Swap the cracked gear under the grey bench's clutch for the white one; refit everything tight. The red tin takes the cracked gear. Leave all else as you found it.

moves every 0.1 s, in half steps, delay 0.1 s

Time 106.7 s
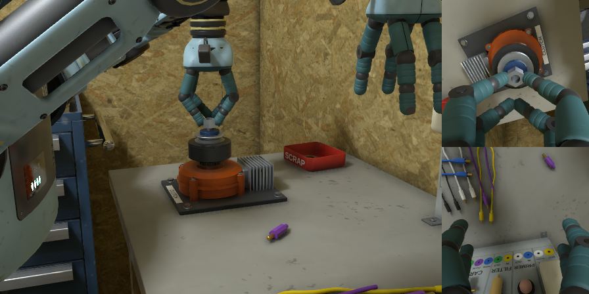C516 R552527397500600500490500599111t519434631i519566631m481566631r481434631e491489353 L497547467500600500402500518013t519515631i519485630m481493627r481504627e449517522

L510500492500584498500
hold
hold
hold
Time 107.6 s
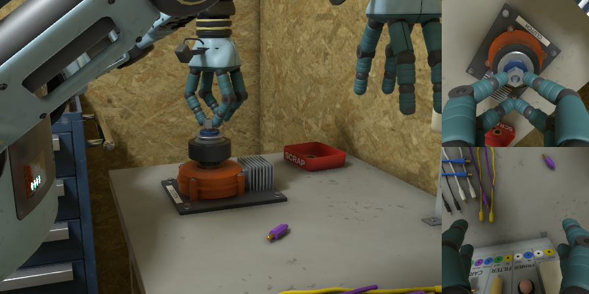C516 R552527397500600500490500599111t519434631i519566631m481566631r481434631e491489353 L499547466500600499421501561014t519515631i519485631m481493628r481505628e452518521

L482498504500404500500t500505500i500496500m500495500r500505500
L476498502500368500500t500507500i500494500m500491502r500512502
L474498500500350500500t500505500m500490502r500513503e480494506
L474498494500344500500t500502500i500497500m500491502e482490504
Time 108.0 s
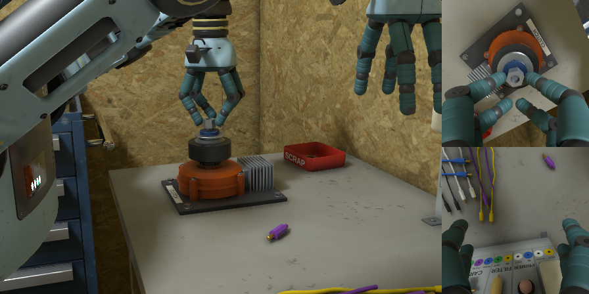C516 R552527398500600500490500599111t519434631i519566631m481566631r481434631e491489353 L496547467500600500401500515025t519521631i519479631m481486629r481512629e450517522

L476500490500342500500m500494502r500507502e486490502
L478500486500342500500r500504501e492490500
L480500482500342500500m500498501e496488498
L484498478500342500500
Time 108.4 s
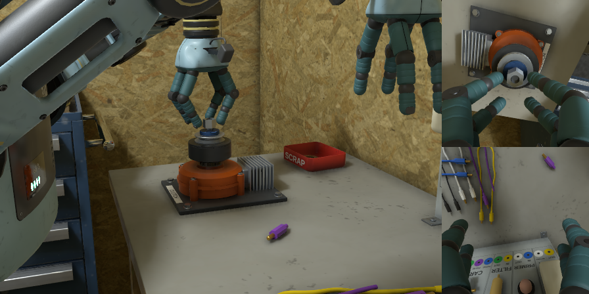C516 R552527397500600500490500599111t519434631i519566631m481566631r481434631e491489353 L493547466500600500418500442028t519522631i519477631m481479631r481520631e448516522

L488498474500342500500m500499500r500501500
L494498472500344500500
L500498472500344500500e514480490
L506498474500342500500e514476488
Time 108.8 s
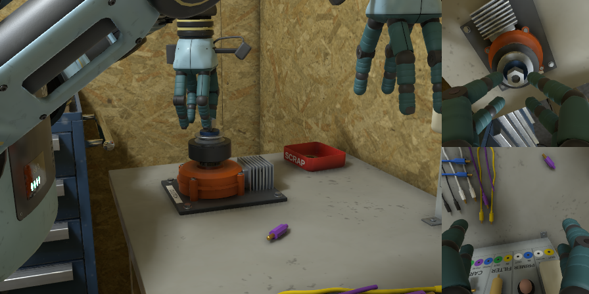C516 R552527397500600500490500599111t519434631i519566631m481566631r481434631e491489353 L491547463500600500492500400028t519522631i519477631m481478631r481522631e448514522

L510498478500342500500e512476488
L514500480500342500500e514478488
L518498484500342500500e514480488
L520498488500342500500e512480488
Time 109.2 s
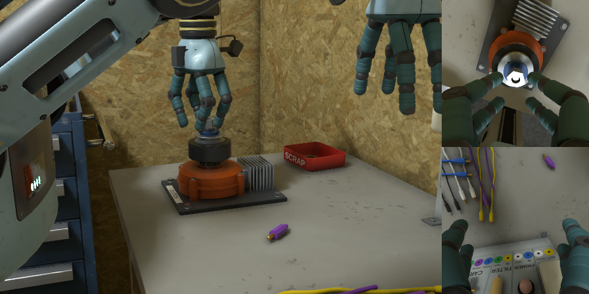C516 R552527397500600500490500599111t519434631i519566631m481566631r481434631e491489354 L493547459500600500571500430028t519522631i519477631m481478631r481522631e450510520

L522498492500342500500e510480488
L522500498500342500500e506482490
L522500504502344498500e504484492
L520500510502344500500e498484494
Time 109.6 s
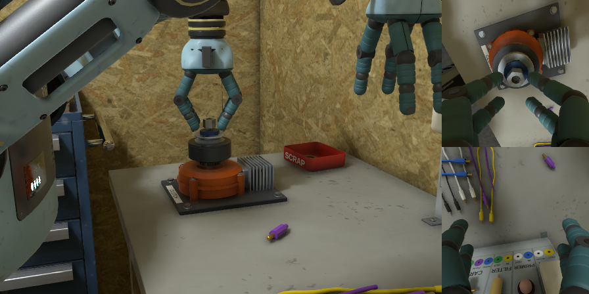C516 R552527397500600500490500599111t519434631i519566631m481566631r481434631e491489353 L496547458499600500599501510028t519522631i519477631m481478631r481522631e452507518

L518498514502342500500
L514498516500342500500
L510498518500350498500
L504498514500392498500
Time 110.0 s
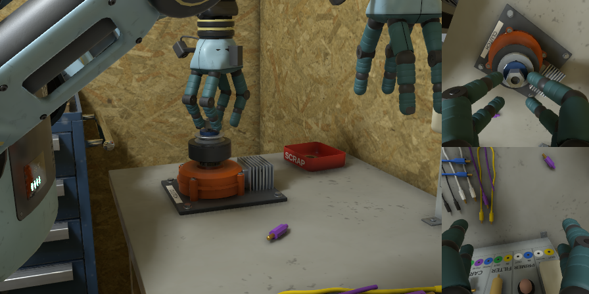C516 R552527397500600500490500599111t519434631i519566631m481566631r481434631e491489353 L500547460499600500556501583028t519522631i519477631m481478631r481522631e451505517

L500498508500438500500
hold
hold
hold
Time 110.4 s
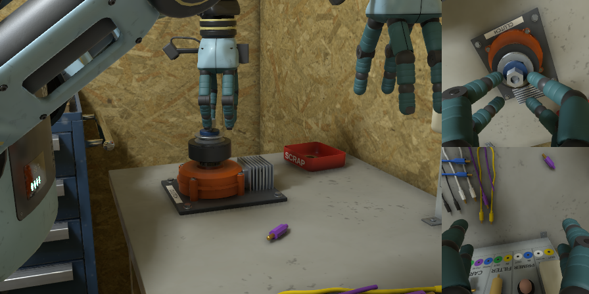C516 R552527397500600500490500599111t519434631i519566631m481566631r481434631e491489353 L501547462500600499511501599028t519522631i519477631m481478631r481522631e450505518

hold
L498500498t500496500i500505500m500505500r500495500
hold
Lt500496500m500505500
L498498496500506500500t500496500i500505500m500505500r500495500
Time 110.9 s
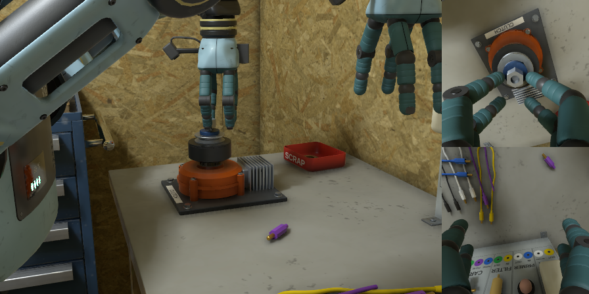C516 R552527397500600500490500599111t519434631i519566631m481566631r481434631e491489353 L501547462500600499511501599023t519519631i519480631m481481631r481519631e450505518

L496498490500546500500t500496500i500505500m500505500r500495500
L494498482500594500500t500496500e510498496
L488500478500632500500t500486494i500523489m500522489r500478489e512502496
L484500478500650498500t500472482i500542469m500540470r500461470e512504496
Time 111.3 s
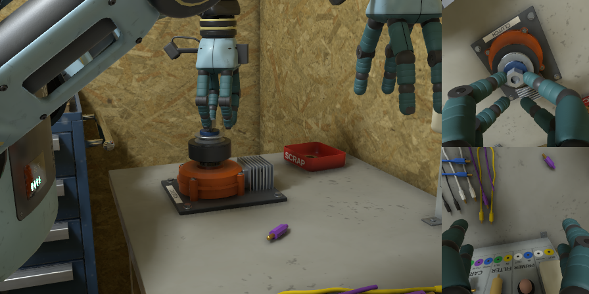C516 R552527397500600500490500599111t519434631i519566631m481566631r481434631e491489353 L500547461500600499530501595016t519516631i519483632m481486631r481514631e451505518

L480500480500656498500t499467476i500547458m500542461r500458461e508510500
L476498484500658498500t499470481i500543465m500533471r500467472e506512502
L474496490500658500500t500466478i500547458m500537465r500463466e502512504
L474496494500658500500t500464474i500549452m500540459r500461460
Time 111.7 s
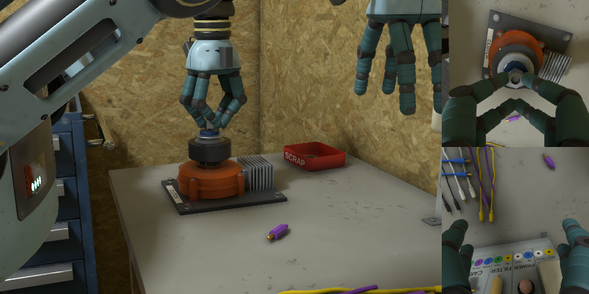C516 R552527398500600500490500599111t519434631i519566631m481566631r481434631e491489353 L498547458500600500591500541012t518514629i519486630m481495627r481504626e452506518

L472498500500658500500t500463473i500549450m500540458r500460458
L474498506500658500500
L476496510500658498500
L478496514500658500500e486518512
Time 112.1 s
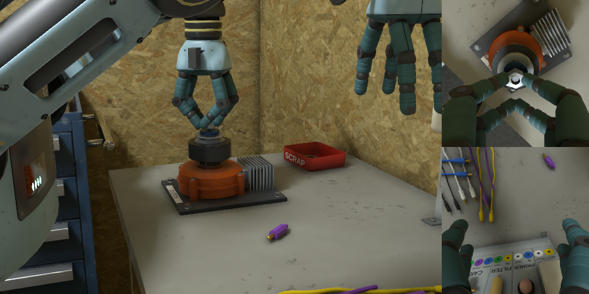C516 R552527398500600500490500599111t519434631i519566631m481566631r481434631e491489353 L494547459499600500584500446011t518514629i519486630m481495627r481504626e451511520

L482498518500658500500
L486496520500658500500
L492496522500658498500
L498496524500658498500
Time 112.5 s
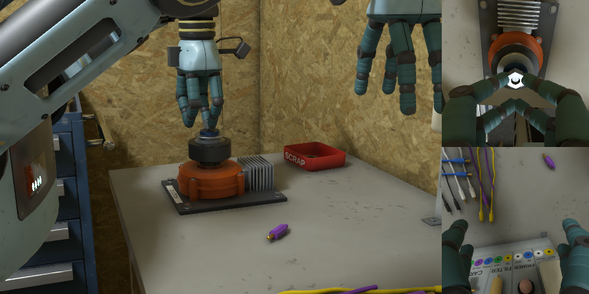C516 R552527397500600500490500599111t519434631i519566631m481566631r481434631e491489353 L492547461499600500523500403011t518514629i519486630m481495627r481504626e449513521

L504498522500658498500e492514506
L508496520500656500500e496510504
L512496518500656500500e502506500
L516496514500658500500e510508498
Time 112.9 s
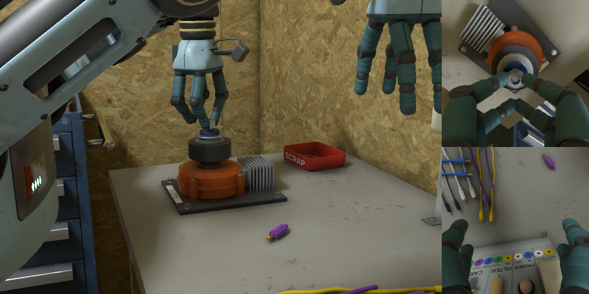C516 R552527397500600500490500599111t519434631i519566631m481566631r481434631e491489353 L492547465500600500440500420011t518514629i519486630m481495627r481504626e448516522

L520496510500658500500e514508498
L522496504500658500500e518506496
L522498498500658500500e522504494
L520496494500650500500e524502492
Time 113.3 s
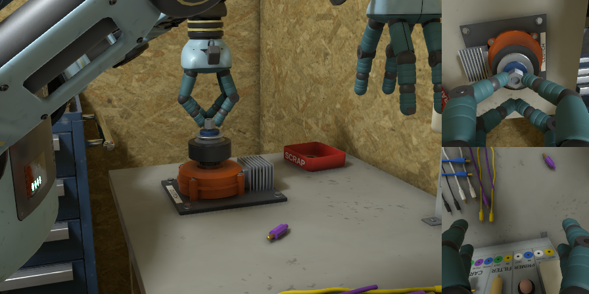C516 R552527397500600500490500599111t519434631i519566631m481566631r481434631e491489353 L496547467500600500400500495011t518514629i519486630m481495627r481504626e449517522

L514496494500610500500t501464474r500461459
L508496496500562500500
hold
hold
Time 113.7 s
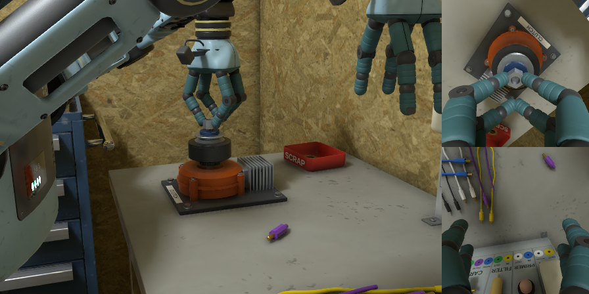C516 R552527397500600500490500599111t519434631i519566631m481566631r481434631e491489353 L499547466500600500419500558011t519514629i519486630m481496627r481504626e452518521

hold
hold
Lt499479490i499532481m500525483r500475483
L496496500500490500500t499500500i500499500m500499500r500499500
L490496502500450500500t500502500i500498500m500498500r500502500
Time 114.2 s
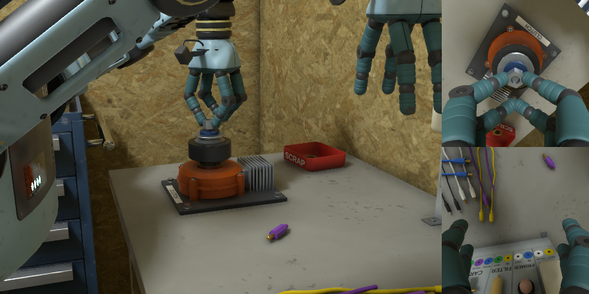C516 R552527397500600500490500599111t519434631i519566631m481566631r481434631e491489353 L499547466500600500421500561012t520514629i519486630m481495627r481504627e452518521

L484498506500404500500t500504500i500496500m500496500r500504500
L478498504500368500500t501504500i500497500m500497500r500504500
L476498502500350500500r500503500e480494506
L474498496500346500500t501500500e482492504
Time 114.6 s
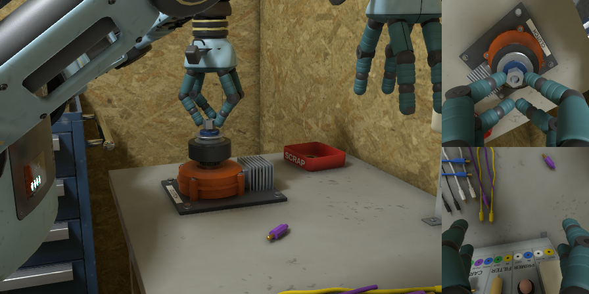C516 R552527398500600500490500599111t519434631i519566631m481566631r481434631e491489353 L497547467500600500403500525020t519518630i519481631m481491627r481508627e450518522

L474498490500344500500t500499500e486490502
L478500484500344500500t499501501i500498500m500493502r500507502e492490500
L480500480500342500500t499502501m500491503r500509503e498488498
L484498478500342500500t499503501i500498500m500490503r500510503e502486496
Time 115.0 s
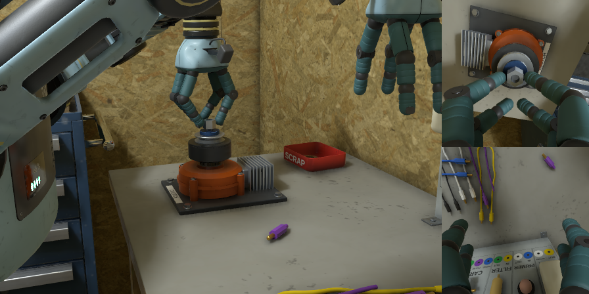C516 R552527397500600500490500599111t519434631i519566631m481566631r481434631e491489353 L493547466500600500418500443022t520518630i519480631m481489628r481511628e448516522

L488498476500342500500m500493502r500507502e506484494
L494498474500344500500t500502500m500495501r500505501e510482492
L500498472500344500500e514480490
L506498474500344500500t500501500e516480488
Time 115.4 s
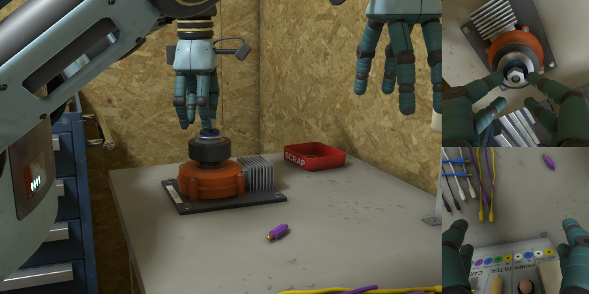C516 R552527397500600500490500599111t519434631i519566631m481566631r481434631e491489353 L491547463500600500491500400026t519521631i519478631m481480631r481520630e448514522

L510498476500342500500e516480488
L514500480500342500500e514478488
L516498484500342500500
L520500488500342500500
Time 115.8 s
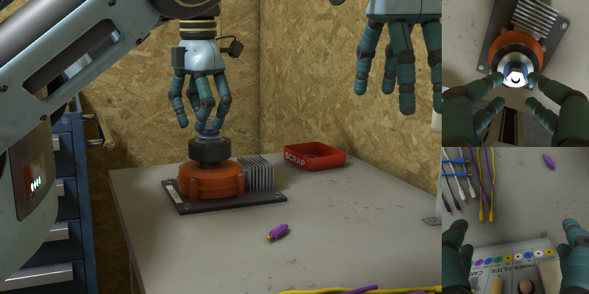C516 R552527397500600500490500599111t519434631i519566631m481566631r481434631e491489354 L493547459499600500578501437027t519522631i519478631m481478631r481522631e451510519

L522498492500344500500
L522498498500344500500e506482490
L522498502502344500500e502480492
L520498508502342498500e498482494
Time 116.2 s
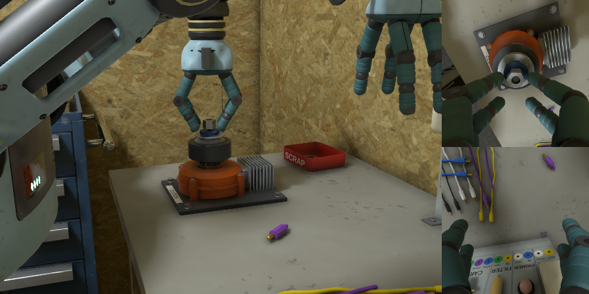C516 R552527397500600500490500599111t519434631i519566631m481566631r481434631e491489353 L496547458499600500600501508027t519522631i519478631m481478631r481522631e452508518

L518498512502342498500e496488496
L514500518500342498500e490492500
L510498518500352500500e488492502
L504498514500392500500
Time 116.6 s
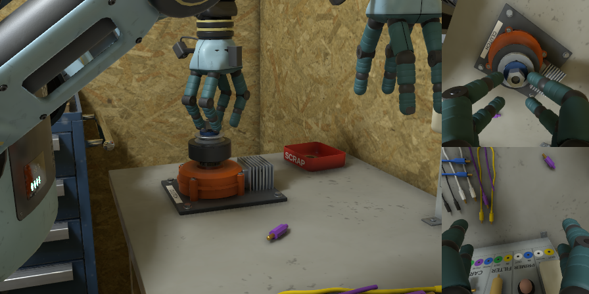C516 R552527397500600500490500599111t519434631i519566631m481566631r481434631e491489353 L500547460500600500557500582027t519522631i519478631m481478631r481522631e451505517

hold
L500500502500476500500
hold
hold
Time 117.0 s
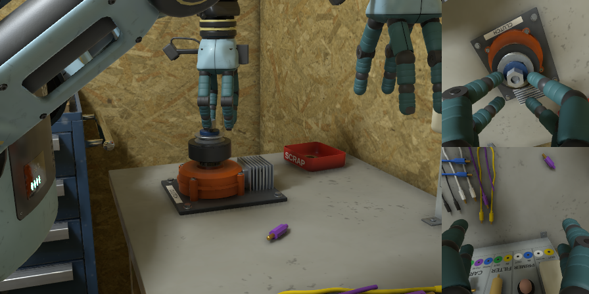C516 R552527397500600500490500599111t519434631i519566631m481566631r481434631e491489353 L501547462500600500514500599027t519522631i519478631m481478631r481522631e450505518

L498498498
L498498498500494500500t500496500i500505500m500505500r500496500
L498498500500480500500
L498498502502476500500t500496500
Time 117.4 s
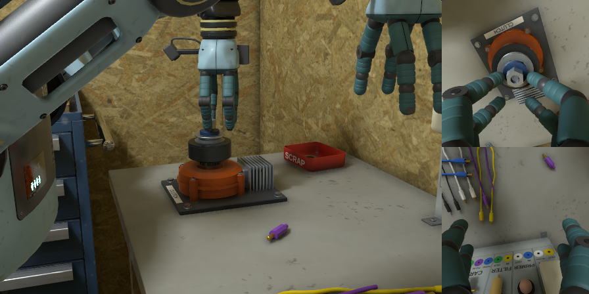C516 R552527397500600500490500599111t519434631i519566631m481566631r481434631e491489353 L501547462500600499510501600022t519519631i519481631m481481631r481519631e450505518

Lt500496500i500505500m500505500r500496500
L496498496500516500500t500496500i500505500m500504500r500496500
L496500488500564500500t500496500i500500499
L492500480500608500500t500494498i500512496m500510496r500491497
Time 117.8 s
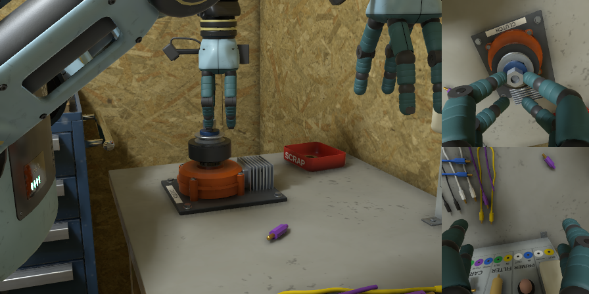C516 R552527397500600500490500599111t519434631i519566631m481566631r481434631e491489353 L501547462500600500508500600016t519516631i519483632m481485631r481516631e450505518

L490500478500634500500t500478488i500535479m500532480r500469481e514504496
L486500478500644500500t500467477i500549458m500545460r500455461e510504498
L482498480500648500500t500466475i500549455r500461463e506506500
L478498484500648500500t499467477i500548457m500536466r500463466e506510502
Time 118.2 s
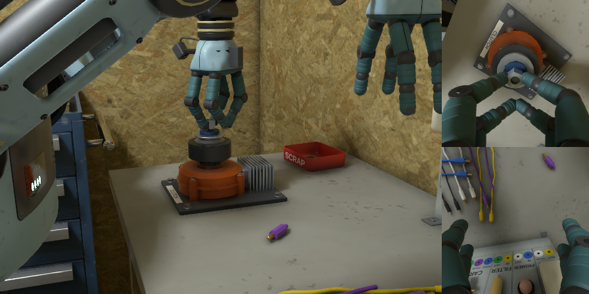C516 R552527397500600500490500599111t519434631i519566631m481566631r481434631e491489353 L499548459500600500571500570012t519513629i519485630m481496626r481506626e451506517

L476496488500648500500t499466476i500549453m500537463r500462463e502514506
L474496492500648500500t499465475i500550451m500539461r500461461e498514508
L472496496500648500500t500464474i500550450m500539460e496516508
L474498502500648500500e492518510
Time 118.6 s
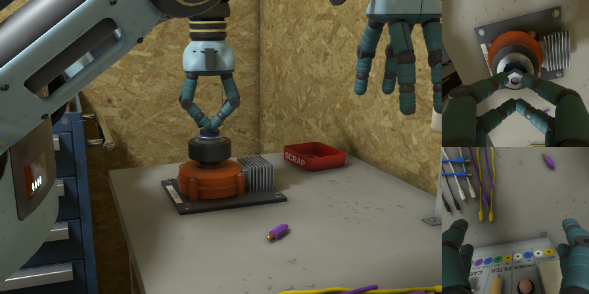C516 R552527398500600500490500599111t519434631i519566631m481566631r481434631e491489353 L496548458500600500600500495011t518513629i519486630m481497626r481505626e452508518

L474496506500648500500e490520512
L476498512500648500500t501465475i500550451m500538461e488520512
L480498516500648500500
L484498518500648500500
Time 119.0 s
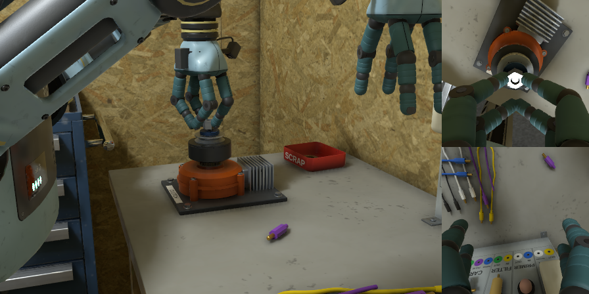C516 R552527397500600500490500599111t519434631i519566631m481566631r481434631e491489353 L493548460500600500564500423011t519513629i519486630m481497626r481505626e450511520

L488498520500648500500
L494498522500648500500i500549452m500538462r500461462
L498498522500648500500e488514508
L504496522500648500500
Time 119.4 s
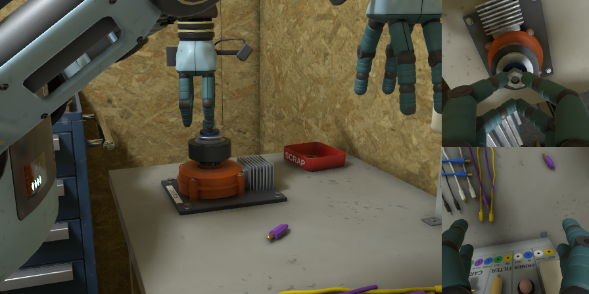C516 R552527397500600500490500599111t519434631i519566631m481566631r481434631e491489353 L491548463500600500487500401011t520513629i519486630m481497626r481505627e449514522

L508496520500648500500
L512498518500648500500
L516498514498648500500
L518498510500648500500t499466476e510506498
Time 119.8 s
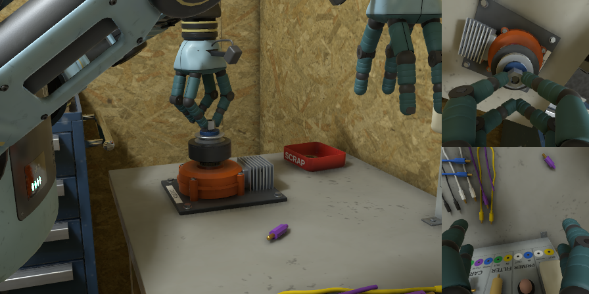C516 R552527397500600500490500599111t519434631i519566631m481566631r481434631e491489353 L493548466500600500419500442011t520513629i519486630m481497626r481505627e448516522

L520498504500648500500e514502496
L520496500500648500500e516502496
L520496496500648500500e522502492
L516498494500624500500e518502494
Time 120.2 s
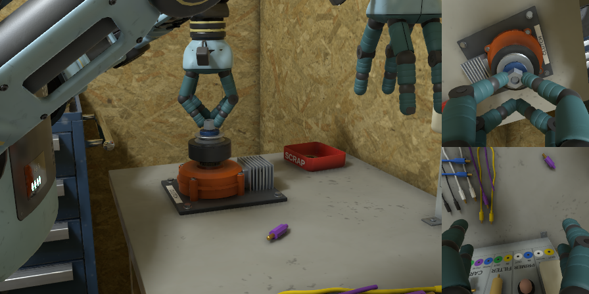C516 R552527397500600500490500599111t519434631i519566631m481566631r481434631e491489353 L497548467500600500402500520011t519513629i519486630m481497626r481505627e450517522

L510498494500580500500
hold
hold
hold
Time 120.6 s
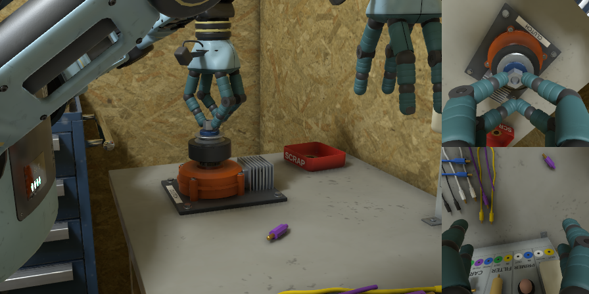C516 R552527397500600500490500599111t519434631i519566631m481566631r481434631e491489353 L499548466500600500420500561011t519513629i519486630m481497626r481505627e452518521

hold
Lt500472484i500543468m500531474r500468474
L498496500500490500500t500490496i500517492m500512493r500487493
L492496504500450500500t500501500i500499500m500499500r500501500
L484498506500404500500t500503500i500497500m500497500r500503500
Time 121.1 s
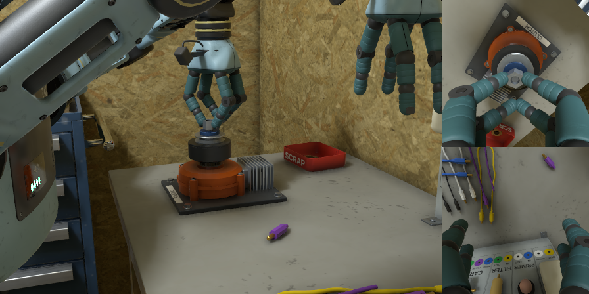C516 R552527397500600500490500599111t519434631i519566631m481566631r481434631e491489354 L498548466500600500417500556014t519515630i519484631m481495627r481507627e451518521

L478498504500368500500t500504500i500495500m500496500r500505500
L474498500500352500500t500506500i500495500m500489502r500509502
L474498494500346500500t500507501i500495500m500488503r500510503e484492504
L474498490500344500500t500504501i500497500m500488503r500510503e486488502
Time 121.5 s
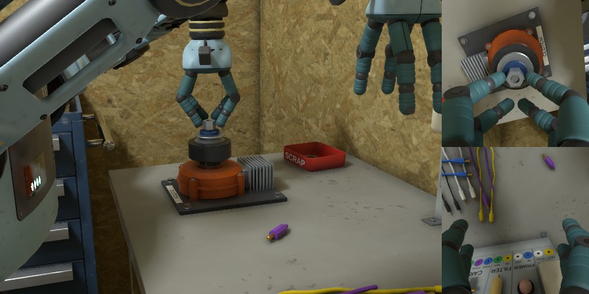C516 R552527398500600500490500599111t519434631i519566631m481566631r481434631e491489354 L495548467500600500401500483026t519521630i519479631m481487628r481514629e449518522

L478498486500342500500t500501501i500499500m500492503r500507502e490486500
L480498482500342500500e496486498
L484498478500342500500m500497501r500503501
L488498476500344500500
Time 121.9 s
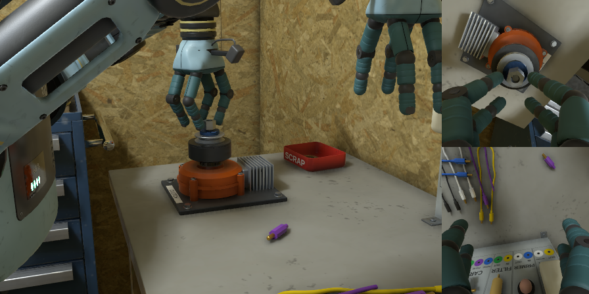C516 R552527397500600500490500599111t519434631i519566631m481566631r481434631e491489353 L492547465500600500441500419028t519522631i519478631m481479631r481521630e447516522

L494500474500344500500
L498500472500344500500e512482492
L504498474500342500500e514478488
L510498476500342500500e514476488
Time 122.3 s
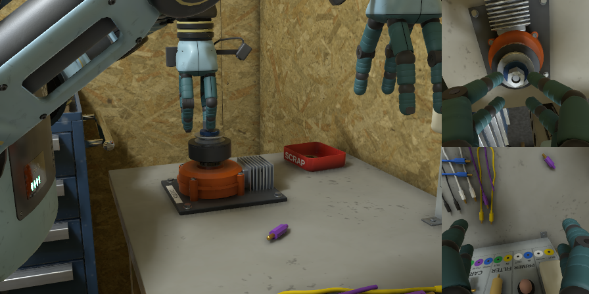C516 R552527397500600500490500599111t519434631i519566631m481566631r481434631e491489353 L491548461500600500523500403028t519522631i519478631m481478631r481522631e449514521

L514498480500342500500e514478488
L518498482500344500500e514478488
L520500488500344500500e512480488
L522498492500344498500e510480488
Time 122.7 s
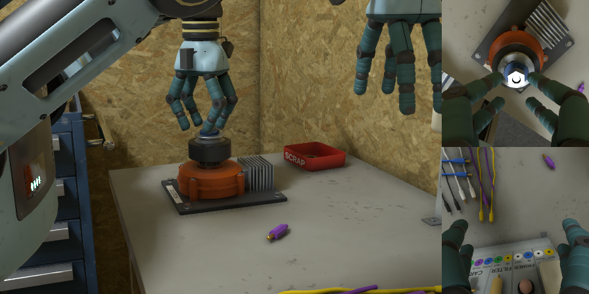C516 R552527397500600500490500599111t519434631i519566631m481566631r481434631e491489353 L494548458499600500594501465028t519522631i519478631m481478631r481522631e451509519

L522498498500342498500e506484490
L522498502500342498500e504486492
L520500508500342500500e500486494
L518498514500344500500
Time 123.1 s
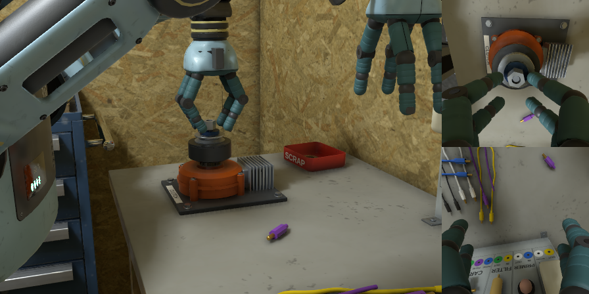C516 R552527397500600500490500599111t519434631i519566631m481566631r481434631e491489353 L498548458500600500592500540028t519522631i519478631m481478631r481522631e452507518

L514498518500344500500
L510498520500352500500
L504500514500392500500
L502498506500438500500
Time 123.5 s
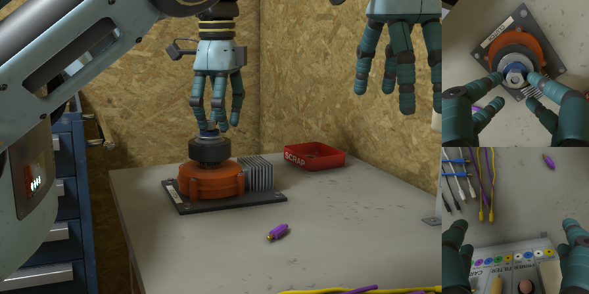C516 R552527397500600500490500599111t519434631i519566631m481566631r481434631e491489353 L500547461500600499530501595028t519522631i519478631m481478631r481522631e451506518

hold
L498498498
hold
hold
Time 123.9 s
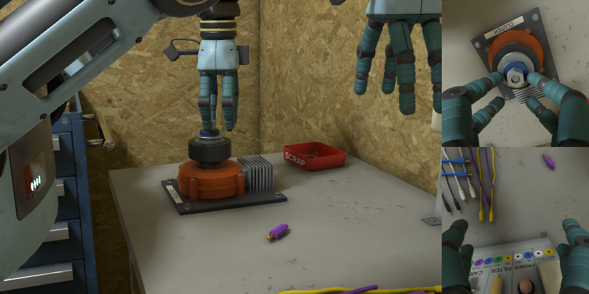C516 R552527397500600500490500599111t519434631i519566631m481566631r481434631e491489353 L500547462500600499513501599028t519522631i519478631m481478631r481522631e450506518

L498500502502482500500t500495500i500505500m500505500r500495500
L498500504502468500500e496492498
L498498504500468500500t500495500r500495500
L498498500500488500500t500495500i500505500m500505500r500495500
L498498492500538500500t500496500i500505500m500505500r500495500
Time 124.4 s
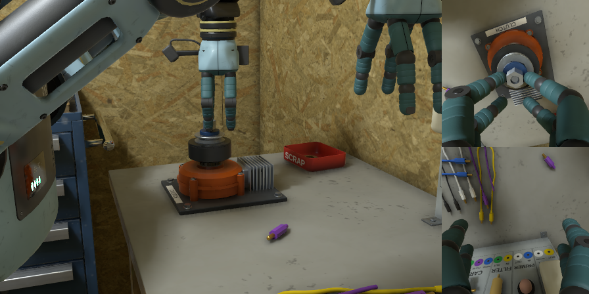C516 R552527397500600500490500599111t519434631i519566631m481566631r481434631e491489353 L501548463500600500501500600019t519517631i519482631m481482631r481518631e449505518

L496500484500588500500t500499500i500501500m500501500r500499500
L492500478500626500500t500485493i500524489m500522489r500477489
L488500476500642500500t500471482i500542470m500539471r500461471e514504496
L484498478500646500500t500467478i500546462m500542465r500458464
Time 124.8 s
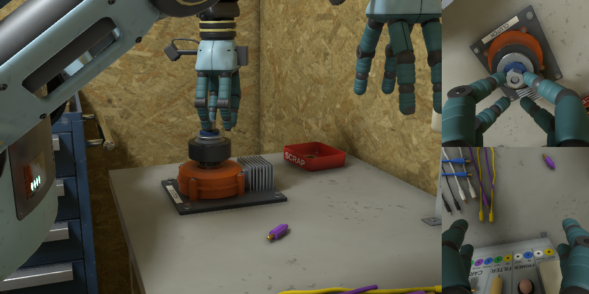C516 R552527397500600500490500599111t519434631i519566631m481566631r481434631e491489353 L500548461500600500534500594015t519515631i519484631m481488630r481512630e451506518

L480498482500648500500t500470481i500543466m500532473r500468473
L476496484500650500500t499470481i500544466m500533473r500468473
L474496488500650500500e502512504
L472496494500650500500r500467473e496512506
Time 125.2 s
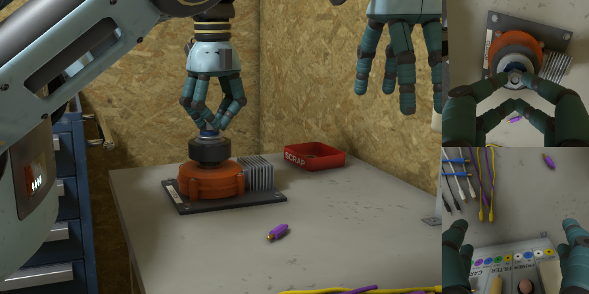C516 R552527398500600500490500599111t519434631i519566631m481566631r481434631e491489353 L498548458500600500592500539012t519513630i519485630m481495627r481504627e452507518

L472496498500648500500e492512508
L474496504500648500500
L474498508500648500500
L478498512500650500500
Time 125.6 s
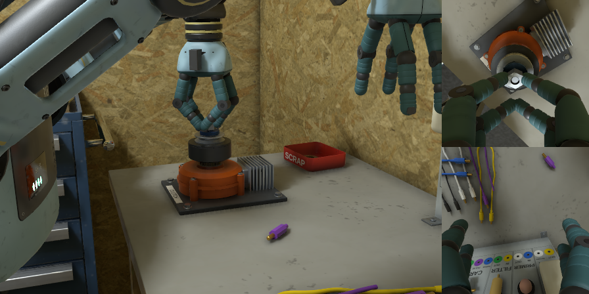C516 R552527398500600500490500599111t519434631i519566631m481566631r481434631e491489353 L494548458500600500591500458012t518513630i519485630m481495627r481504627e451509519

L480496516500650500500
L484496520500648500500e486518510
L490498522500648500500e484516510
L494498522500648500500t501470482m500532474r500468473e488514508
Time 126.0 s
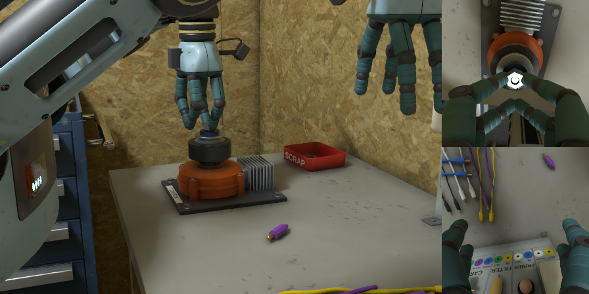C516 R552527397500600500490500599111t519434631i519566631m481566631r481434631e491489353 L492548461500600500530500405012t518513630i519485630m481495627r481504627e449513521

L498496522500650500500e492514506
L504496522500650500500e498514504
L510498520500650498500e498514504
L514498516500648498500e502510502
